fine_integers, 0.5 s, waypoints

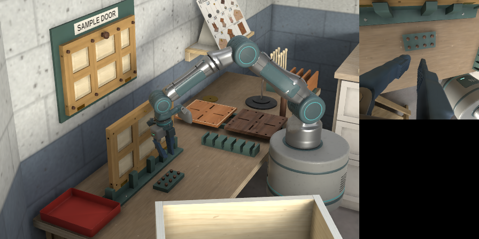R 483 392 182, -5 -20 -98, -41 -89 21, 21. Base. Camera -474 2214 1310, 40 -81 -43, -90 -45 0
48309,39200,18184,28669,-6160,-145,2140,0,0,0

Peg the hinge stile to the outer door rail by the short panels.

49701,39652,4145,28810,-502,-126,2139,-3,-4,1
